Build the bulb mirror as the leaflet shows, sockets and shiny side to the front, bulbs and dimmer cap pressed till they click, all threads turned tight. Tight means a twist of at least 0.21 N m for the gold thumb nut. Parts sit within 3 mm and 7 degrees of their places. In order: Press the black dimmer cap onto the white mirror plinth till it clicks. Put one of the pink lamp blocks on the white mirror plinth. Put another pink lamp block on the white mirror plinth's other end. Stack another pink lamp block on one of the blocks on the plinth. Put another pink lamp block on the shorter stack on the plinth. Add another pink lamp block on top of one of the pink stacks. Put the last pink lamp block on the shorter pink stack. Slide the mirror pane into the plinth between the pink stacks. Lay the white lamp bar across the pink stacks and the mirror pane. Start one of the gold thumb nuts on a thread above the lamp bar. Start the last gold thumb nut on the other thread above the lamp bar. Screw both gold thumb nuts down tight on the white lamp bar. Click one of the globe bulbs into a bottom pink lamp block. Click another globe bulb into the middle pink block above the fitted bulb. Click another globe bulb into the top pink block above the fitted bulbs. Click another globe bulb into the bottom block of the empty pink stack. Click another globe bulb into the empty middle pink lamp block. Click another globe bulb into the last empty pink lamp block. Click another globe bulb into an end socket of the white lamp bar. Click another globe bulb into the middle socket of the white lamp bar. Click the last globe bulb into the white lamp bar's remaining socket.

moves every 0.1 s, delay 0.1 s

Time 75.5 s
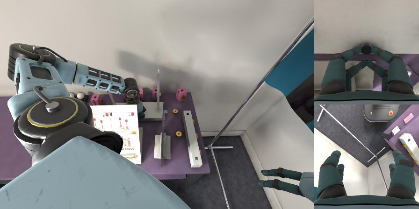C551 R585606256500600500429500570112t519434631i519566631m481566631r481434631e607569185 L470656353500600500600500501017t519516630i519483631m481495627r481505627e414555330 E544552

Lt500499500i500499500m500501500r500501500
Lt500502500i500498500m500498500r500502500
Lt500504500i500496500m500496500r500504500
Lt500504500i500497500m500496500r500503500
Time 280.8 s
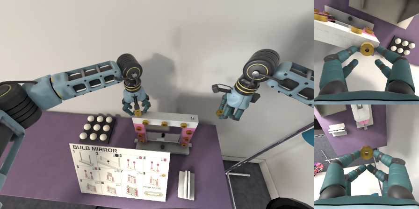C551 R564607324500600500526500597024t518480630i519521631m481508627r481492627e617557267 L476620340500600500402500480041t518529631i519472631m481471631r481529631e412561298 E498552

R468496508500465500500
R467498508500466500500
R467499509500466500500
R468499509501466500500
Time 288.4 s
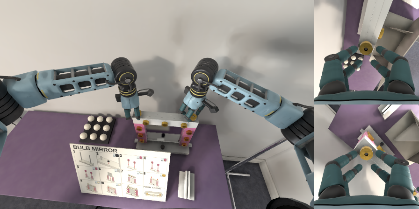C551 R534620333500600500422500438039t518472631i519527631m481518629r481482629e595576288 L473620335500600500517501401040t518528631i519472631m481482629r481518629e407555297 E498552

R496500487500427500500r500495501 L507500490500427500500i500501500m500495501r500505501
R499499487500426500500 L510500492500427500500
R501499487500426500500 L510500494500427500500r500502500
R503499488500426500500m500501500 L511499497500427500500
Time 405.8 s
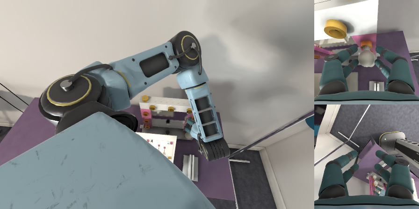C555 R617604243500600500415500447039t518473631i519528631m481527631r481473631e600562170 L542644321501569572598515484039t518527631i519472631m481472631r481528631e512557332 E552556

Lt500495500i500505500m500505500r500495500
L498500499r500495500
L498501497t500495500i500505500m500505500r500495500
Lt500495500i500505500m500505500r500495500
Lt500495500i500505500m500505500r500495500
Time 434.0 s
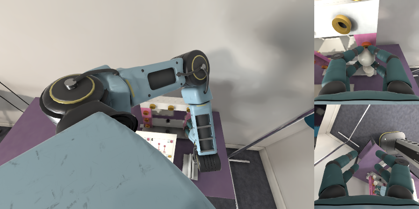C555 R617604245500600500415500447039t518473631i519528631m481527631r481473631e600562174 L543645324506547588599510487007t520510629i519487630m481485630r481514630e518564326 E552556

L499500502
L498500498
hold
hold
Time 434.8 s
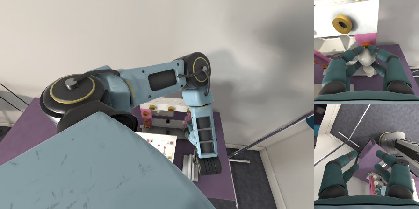C555 R617604243500600500415500447039t518473631i519528631m481527631r481473631e600562170 L542644321506547588599510488007t521510629i519486630m481486630r481514630e519564322 E552556

Lt498493496i500517492m500517492r500483492
L499500500t498506500i500500499m500501499r500500499
Lt498516502i500488501m500489501r500512501
Lt499517501i500486501m500486501r500513501
Lt499515501i500486501m500486501r500514501
Lt499505500i500493500m500493500r500506500
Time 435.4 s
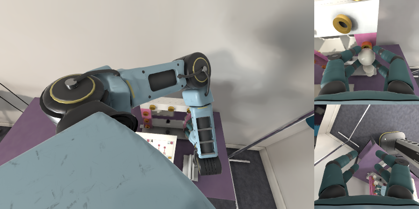C555 R617604243500600500415500447039t518473631i519528631m481527631r481473631e600562170 L542644321506546588599510488029t519524631i519478631m481478630r481522631e519565322 E552556

Lt499500500i500498500m500498500
L498500500t500498500r500499500
Li500501500
Lm500501500
hold
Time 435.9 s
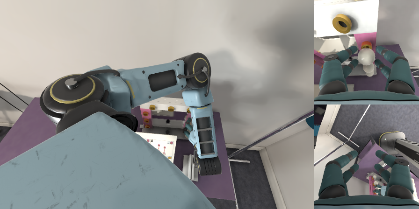C555 R617604243500600500415500447039t518473631i519528631m481527631r481473631e600562170 L542645321506546588599510488040t519528631i519472631m481472631r481528631e519565322 E552556

L499498498
L498493488
L498485478499500499500
L502473475495496497500
L507462480489491494500e500473508
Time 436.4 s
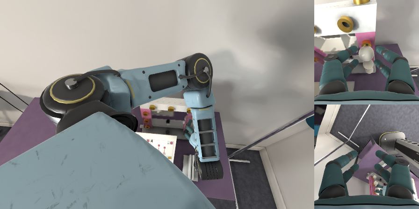C555 R617604243500600500415499447039t518473631i519528631m481527631r481473631e600562170 L542642316506547588599510488040t519528631i519472631m481472631r481528631e520564321 E552556

L513455494483486490500e492459520
L516452507479482488500
L517451516478479487500e470466538
L516451520478477487500
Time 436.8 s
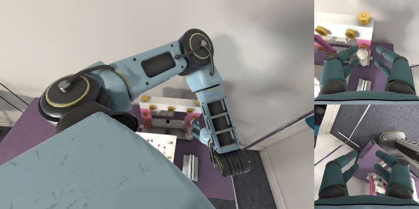C555 R617604244500600500415499447039t518473631i519528631m481527631r481473631e600562171 L547627314498564577600498504040t519528631i519472631m481472631r481528631e517553327 E552556

L510453522479475487500
L503456523481474487500
L494461523483473487500
L485464524486472486500
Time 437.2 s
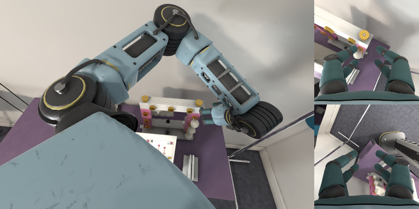C555 R617605243500600500415499447039t518473631i519528631m481527631r481473631e600562170 L550612320490582556593488535040t519528631i519472631m481472631r481528631e505545339 E552556

L475469525488471486500
L467473526490471485500
L460477527491470486500
L456479527492469486500
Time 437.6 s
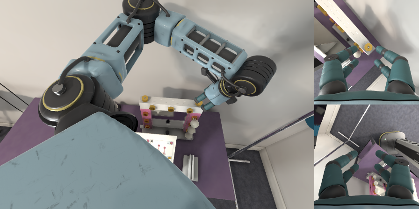C555 R617605243500600500415499447039t518473631i519528631m481527631r481473631e600562170 L542601329489591539573481566040t519528631i519472631m481472631r481528631e487542348 E552556

L453480527492469487500
L452481527492469489500
L452481527492468490500
L453481527492467491500
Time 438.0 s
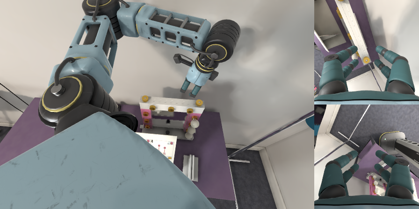C555 R617604243500600500415499447039t518473631i519528631m481527631r481473631e600562170 L527594338492596525540480589040t519528631i519472631m481472631r481528631e463542352 E552556

L452484526492467492500
L451488524492467493500
L449495522492467495500
L448502519493467496500
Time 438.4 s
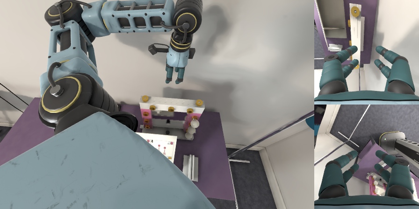C555 R618604243500600500415499447039t518473631i519528631m481527631r481473631e600562170 L511589347495599512500488599040t519528631i519472631m481472631r481528631e440545348 E552556

L445511515494466497500
L443520512496466497500e451515463
L441529508497466498500e453517458
L440537505498466498500e456516453
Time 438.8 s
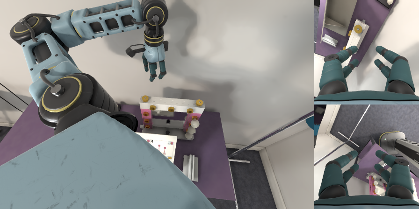C555 R618604243500600500415499447039t518473631i519528631m481527631r481473631e600562170 L492593353497600503460496592040t519528631i519472631m481472631r481528631e422549337 E552556

L441543502499467499500e460513450
L442546500500469499500e465509448
L443548498500470500500e471507449
L444548498500470500500
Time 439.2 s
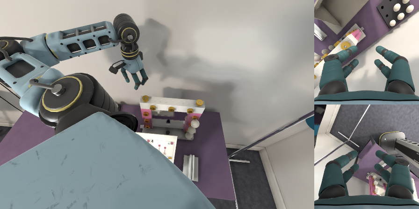C555 R618604243500600500415500447039t518473631i519528631m481527631r481473631e601562170 L474606354498600501431498573040t519528631i519472631m481472631r481528631e407554320 E552556

L446545498500472500500
L451541498500474499500
L460533498501479499500
L470525498501484500500e494503479
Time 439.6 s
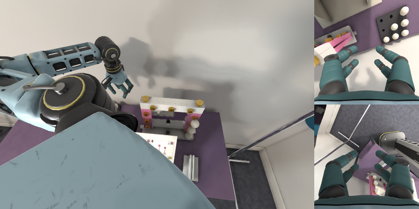C555 R618605244500600500415499447039t518473631i519528631m481527631r481473631e601562170 L456623355499600499411500545040t519528631i519472631m481472631r481528631e400556305 E552556

L482514498501491500500
L492506499500496500500
hold
hold
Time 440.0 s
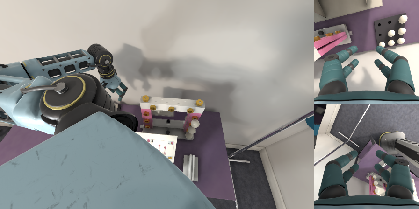C555 R618604244500600499415500447039t518473631i519528631m481527631r481473631e601562170 L448629354500600500405500532040t519528631i519472631m481472631r481528631e398556299 E552556

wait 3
L500499498
hold
L500499498
hold
hold
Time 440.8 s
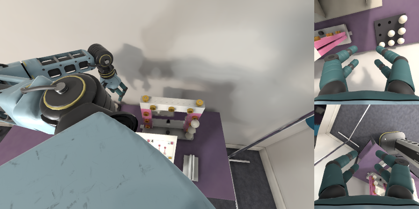C555 R618604244500600499415500447039t518473631i519528631m481527631r481473631e601562170 L448629354500600500405500532040t519528631i519472631m481472631r481528631e398556299 E552556

B500503505
B498511518
B495522535
B493531551
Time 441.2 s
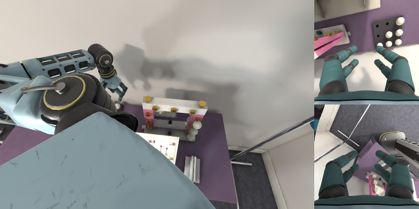C555 R617605244499600500415499447039t518473631i519528631m481527631r481473631e599562170 L447629355499600500405499532040t519528631i519472631m481472631r481528631e398556301 E552556

L494503503 B491537561
B491539564
B492537559
B494530548
